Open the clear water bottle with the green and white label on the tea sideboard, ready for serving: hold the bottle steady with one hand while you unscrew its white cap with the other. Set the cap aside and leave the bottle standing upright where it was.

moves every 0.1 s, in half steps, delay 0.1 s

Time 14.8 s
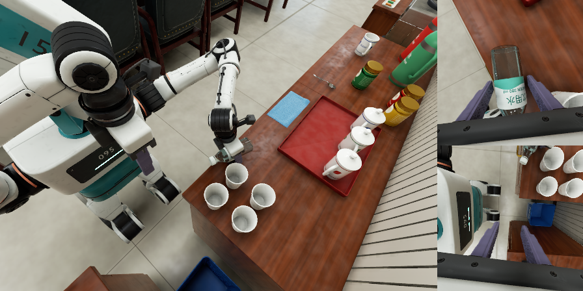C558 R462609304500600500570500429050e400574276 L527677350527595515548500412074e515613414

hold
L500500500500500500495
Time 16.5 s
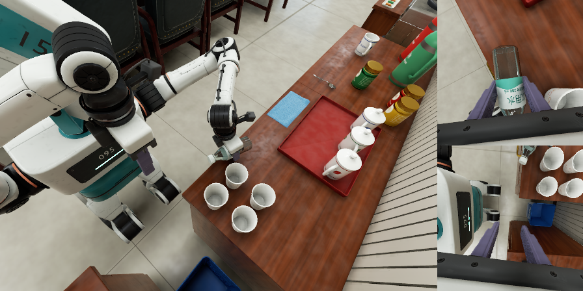C558 R462609304500600500570500429050e400574276 L524671349523597512549499413054e513612416

L441426475483496522500e485476506
L438444466478494526500e491488505
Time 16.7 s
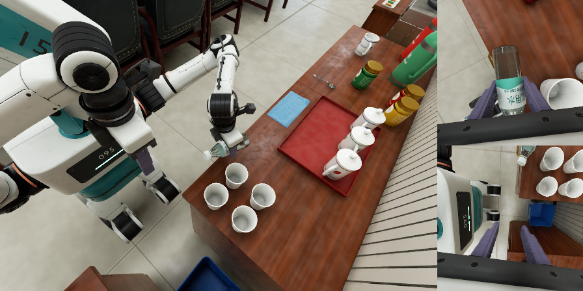C558 R462609304500600500570500429050e400574276 L518662347516599506550497414054e512609416

L442466460476492528500e498500505
L445480457476492528500e500506506
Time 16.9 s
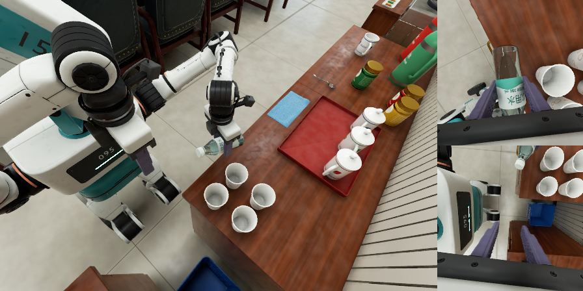C558 R462609304500600500570500429050e400574276 L511656343506600498553495415054e511609417

L445488457476494528500e503512507
L447490456476494528500e504516509
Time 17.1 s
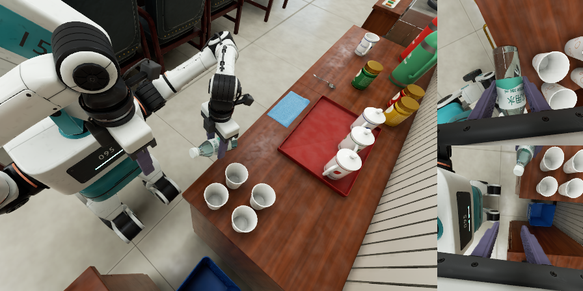C558 R462609304500600500570500429050e400574276 L505655338495599489556494417054e512610418

L447490456476492528500e504518509
L447488456476492528500e504518509
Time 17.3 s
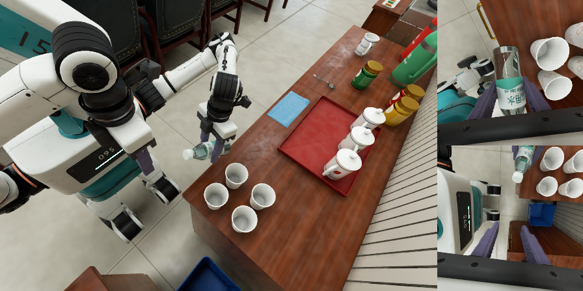C558 R462609304500600500570500429050e400574276 L499654333485597480559492420054e512612419

L448486458476494528500e503520514
L448488458476494528500e503522514
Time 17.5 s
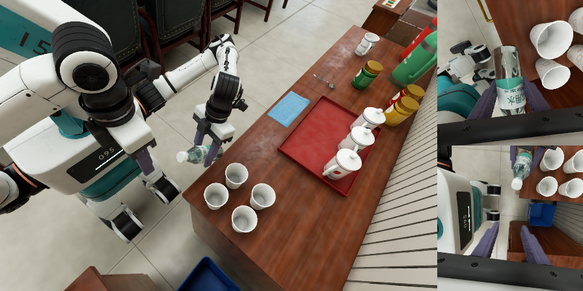C558 R462609304500600500570500429050e400574276 L493653328475592470562492422054e512614420

L448486458476492528500e502522512
L450486457476492528500e502522512
